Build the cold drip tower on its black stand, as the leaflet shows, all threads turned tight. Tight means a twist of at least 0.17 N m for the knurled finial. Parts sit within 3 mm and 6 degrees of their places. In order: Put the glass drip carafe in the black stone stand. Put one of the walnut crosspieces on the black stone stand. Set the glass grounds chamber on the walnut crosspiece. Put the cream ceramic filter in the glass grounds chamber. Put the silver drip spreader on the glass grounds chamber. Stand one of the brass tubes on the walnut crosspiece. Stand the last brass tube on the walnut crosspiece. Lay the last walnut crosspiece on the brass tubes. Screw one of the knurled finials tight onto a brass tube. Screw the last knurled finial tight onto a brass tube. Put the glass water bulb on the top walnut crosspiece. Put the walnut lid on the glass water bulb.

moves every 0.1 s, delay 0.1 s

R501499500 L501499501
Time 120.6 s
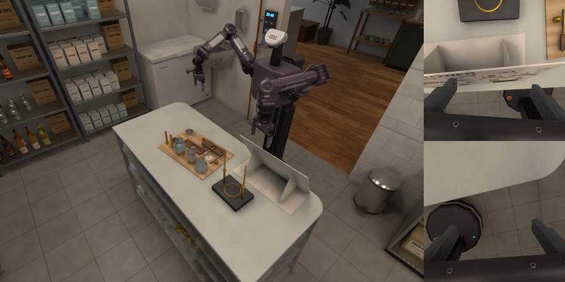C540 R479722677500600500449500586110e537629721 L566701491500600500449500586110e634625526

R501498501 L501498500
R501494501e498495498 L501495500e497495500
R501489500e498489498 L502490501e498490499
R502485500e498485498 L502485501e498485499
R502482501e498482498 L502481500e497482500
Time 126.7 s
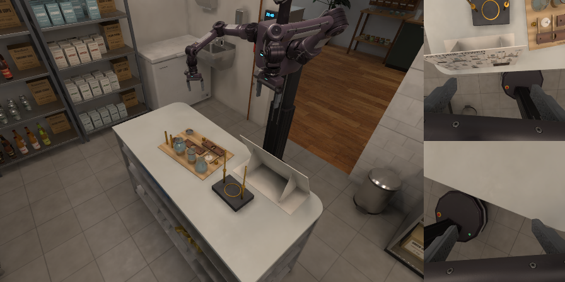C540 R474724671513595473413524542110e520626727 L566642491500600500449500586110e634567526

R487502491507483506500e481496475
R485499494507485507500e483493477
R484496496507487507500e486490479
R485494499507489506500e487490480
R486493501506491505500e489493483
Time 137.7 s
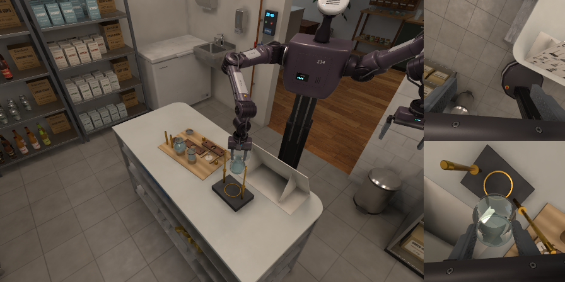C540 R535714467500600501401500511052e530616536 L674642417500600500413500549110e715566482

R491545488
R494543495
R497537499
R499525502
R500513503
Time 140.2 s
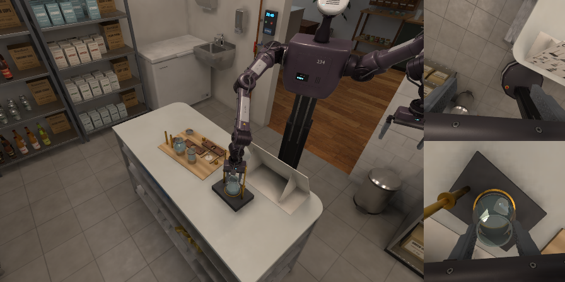C540 R531745460500600500401500511052e544637525 L674642417500600500413500549110e715566482

R500504502500500500514
hold
R501500503
hold
hold
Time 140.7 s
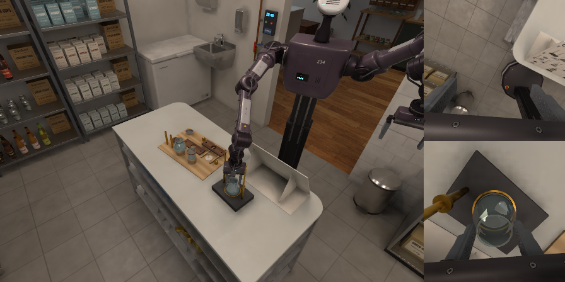C540 R531747460500600500401500511064e546639524 L674642418500600500413500549110e715566482

hold
hold
hold
R500492503
R500484503
R497473503
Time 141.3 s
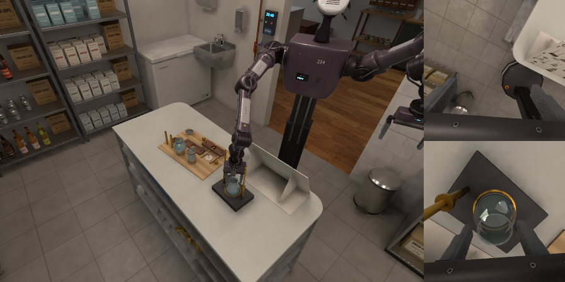C540 R531746460500600501401500511066e546638524 L674642417500600500413500549110e715566482

R493464503500500500511
R484460503
R475461504e494479502
R466466507e496482500
R460472511e497487501
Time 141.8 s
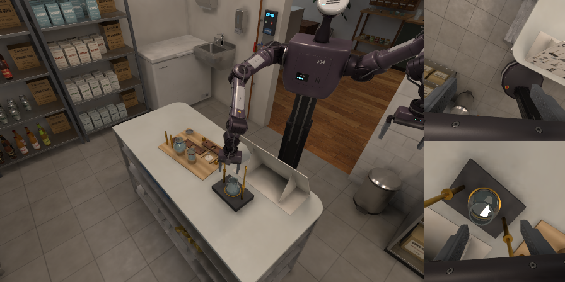C540 R523725461500600500401500511077e538626528 L674642418500600500413500549110e715566482

R458478518
R459483524500499500500
R465489533501495500500
R473494541501491501500
R480501547502488501500
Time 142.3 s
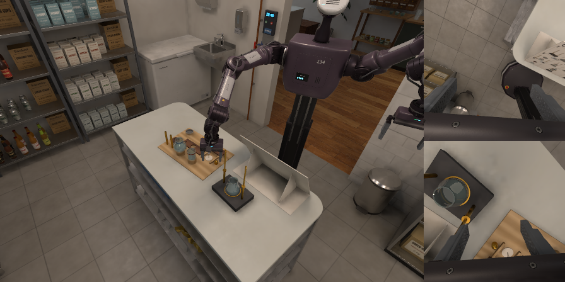C540 R501716473500600501400500505077e530620535 L674642417500600500413500549110e715566482

R487506551502487501500
R493510552502487501500e481494537
R497513551502487500500e484498536
R500516550502486500500e487506537
R503519549502486501500e490506535
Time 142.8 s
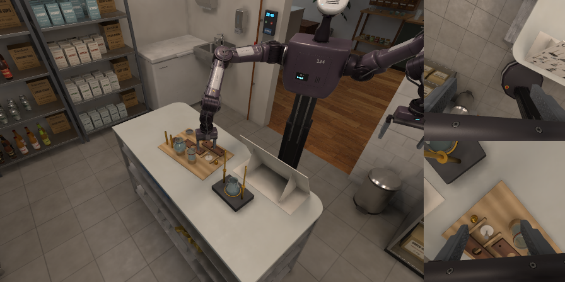C540 R495721500498600504402499480077e517615558 L674642418500600500413500548110e715566482

R505520548502487501500e493505532
R506522547502487501500e495510531
R508524547503487500500e497517530
R508525545502487500500e499515529
R508527543502487501500e501512527
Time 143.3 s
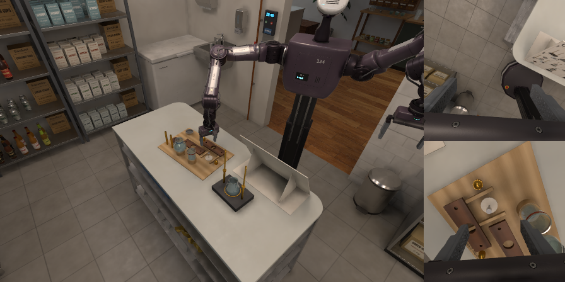C540 R498734526495600508411499455077e513621579 L674642418500600500413500548110e715566482

R509528542502487501500e502512523
R509530541502486501500
R509532539502487501500
R508534532502489500500e502513506
R507533524501491500500e502515500
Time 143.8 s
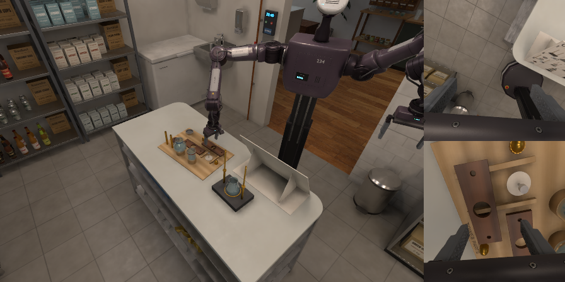C540 R502751549491599510425500434077e514626592 L673642418500600500413500549110e715566482

R504525514500495501500e501511495
R502516506e501509494
R501508502500500500500e501506496
Re500502496
hold
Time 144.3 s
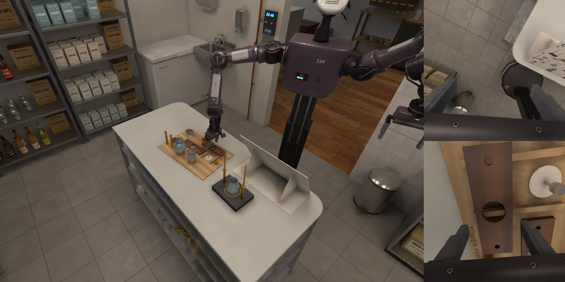C540 R503762554490599510429500429077e515632591 L673642418500600500413500548110e715566482

hold
hold
hold
R501499499
hold
R501499499
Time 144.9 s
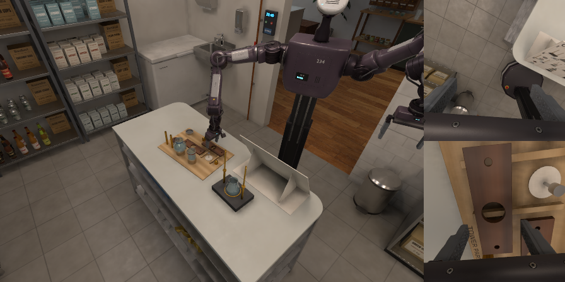C540 R503762554490599510429500429077e515632591 L673642418500600500413500548110e715566482

hold
hold
hold
R501504501
R502510501
R502511501
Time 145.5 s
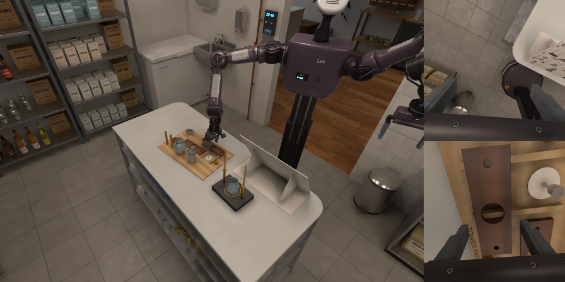C540 R503763553490599510429500429077e515633590 L673642418500600500413500548110e715566482

R500510501
R501506501
hold
hold
R501499501500500500470
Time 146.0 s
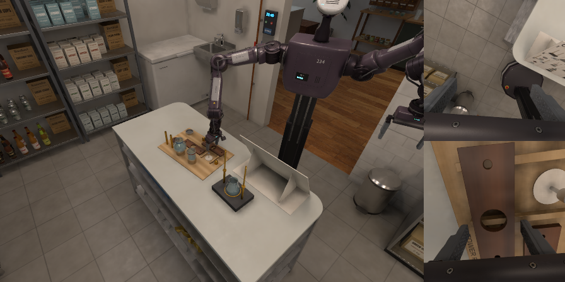C540 R503767553490599510429500429077e515635588 L673642418500600500413500548110e715566482

hold
hold
hold
hold
hold
hold
